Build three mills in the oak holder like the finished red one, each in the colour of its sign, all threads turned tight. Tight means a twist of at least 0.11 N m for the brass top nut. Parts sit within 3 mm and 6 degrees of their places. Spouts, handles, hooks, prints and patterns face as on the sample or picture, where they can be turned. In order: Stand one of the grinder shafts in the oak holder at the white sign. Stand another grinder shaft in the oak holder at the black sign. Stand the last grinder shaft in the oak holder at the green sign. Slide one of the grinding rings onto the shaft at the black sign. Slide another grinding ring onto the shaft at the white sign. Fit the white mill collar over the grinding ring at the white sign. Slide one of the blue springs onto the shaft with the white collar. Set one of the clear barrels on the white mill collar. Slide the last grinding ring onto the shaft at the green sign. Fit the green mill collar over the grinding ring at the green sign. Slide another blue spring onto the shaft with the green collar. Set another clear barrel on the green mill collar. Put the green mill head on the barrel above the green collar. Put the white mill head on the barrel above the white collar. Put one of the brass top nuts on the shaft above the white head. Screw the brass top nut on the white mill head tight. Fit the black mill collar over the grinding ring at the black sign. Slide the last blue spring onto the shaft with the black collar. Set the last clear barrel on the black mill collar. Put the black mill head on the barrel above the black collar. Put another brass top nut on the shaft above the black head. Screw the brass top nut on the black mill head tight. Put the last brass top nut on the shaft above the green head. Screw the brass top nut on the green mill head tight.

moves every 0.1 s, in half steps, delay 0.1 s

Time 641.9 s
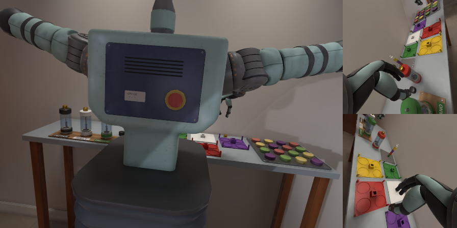C514 R565548468500600500445500583034t512516605i520563605m505562606e626482397 L438549482500600499428500431032t513483604i520438605m506438605e368474426

R506500499t500501500i500499500m501499500
R508504513502496500500
R512512529504492497500
R519522550505486495500
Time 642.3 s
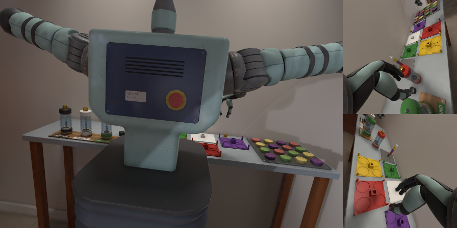C514 R567549469500600501444499583033t512516605i520562605m506562606e626482398 L439548481500600500428500431032t513483604i520438605m506438605e368474426

R527532569507482493500
R535538580509480493500
R537540582511478492500
R537542582511478491500
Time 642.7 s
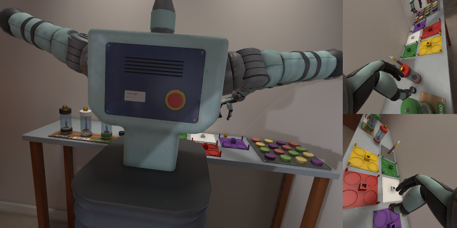C514 R572556484504600505434499575032t512517605i520562605m506562606e625489407 L438548482500600500428500431032t513483604i520438605m506438605e368474426

R537542584511478491500
R537544582511478492500
R537544582511478492500
R537548582511478491500
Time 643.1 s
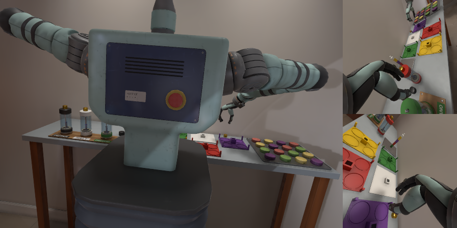C514 R581566502507599513422498562032t512517605i520562605m506562606e622501419 L438548482500600500428500431032t513483604i520438605m506438605e368474426

R535550580513478490500
R532552574513478490500
R529552565511480491500
R520544544507486493500
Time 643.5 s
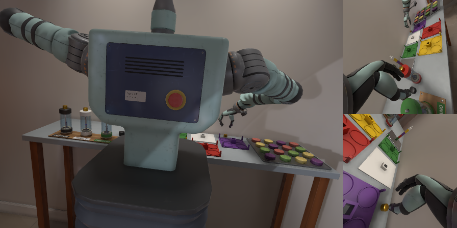C514 R588578520510597522412498548032t512517605i520562605m506562606e611516432 L438548482500600500428500431032t513483604i520438605m506438605e368474425

R509534523505490495500
R505518507
hold
hold
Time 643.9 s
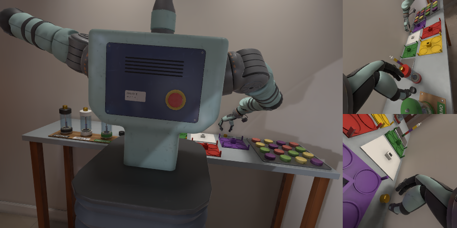C514 R591586527511596526408499540032t512517605i520562605m506562606e602523439 L438548482500600500428500431032t513483604i520438605m506438605e368474425

R500496498
R500498498
R499512494
R501526490
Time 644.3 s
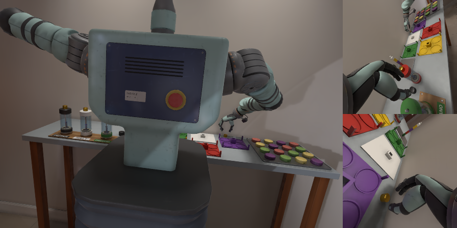C514 R591587527511596527408500540032t512517605i520562605m506562606e602524439 L438548482500600500428500431032t513483604i520438605m506438605e368474425

R501532492
R501530494
R501516496
hold
